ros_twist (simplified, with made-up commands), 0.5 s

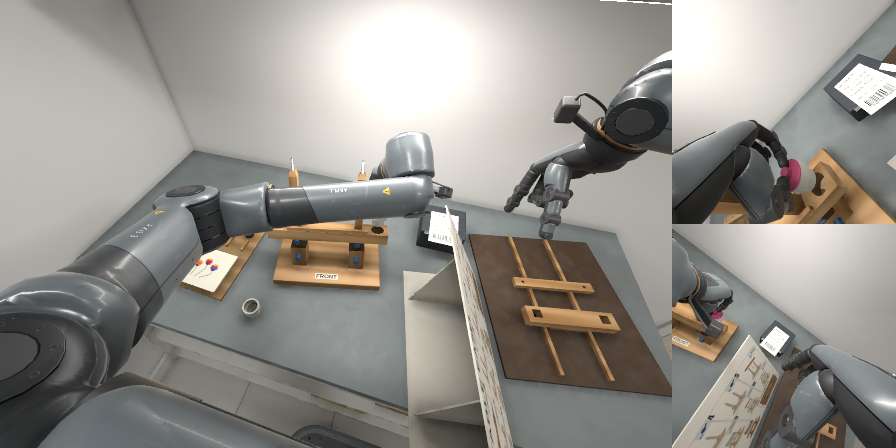R 523 -191 336, -46 8 -88, 89 6 -46, 70, tips 17 -13 122, 29 103 124, 6 44 75, -13 40 67. L 605 67 199, -16 25 -96, -98 -14 13, 2, tips 16 -31 108, 25 -55 108, 6 -44 67, -13 -41 60. Base. Head 17 49. Camera 125 23 685, 63 19 -75, 29 -96 0

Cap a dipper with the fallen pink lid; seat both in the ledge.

right_twist: {linear: {x: 0.000, y: 0.000, z: 0.000}, angular: {x: 0.00, y: 0.00, z: 0.00}}
right_gripper: {position: 0.070}
right_thumb: {thumb_x: 0.000, thumb_y: 0.000, thumb_z: 0.000}
right_index: {index_x: 0.000, index_y: 0.000, index_z: 0.000}
right_middle: {middle_x: 0.000, middle_y: 0.000, middle_z: 0.000}
right_ring: {ring_x: 0.000, ring_y: 0.000, ring_z: 0.000}
left_twist: {linear: {x: -0.013, y: -0.005, z: -0.021}, angular: {x: 0.01, y: 0.02, z: -0.02}}
left_gripper: {position: 0.000}
left_thumb: {thumb_x: 0.000, thumb_y: 0.000, thumb_z: 0.000}
left_index: {index_x: 0.000, index_y: 0.000, index_z: 0.000}
left_middle: {middle_x: 0.000, middle_y: 0.000, middle_z: 0.000}
left_ring: {ring_x: 0.000, ring_y: 0.000, ring_z: 0.000}
cmd_vel: {linear: {x: 0.000, y: 0.000}, angular: {z: 0.000}}
head: {pan: 0.00, tilt: 0.00}
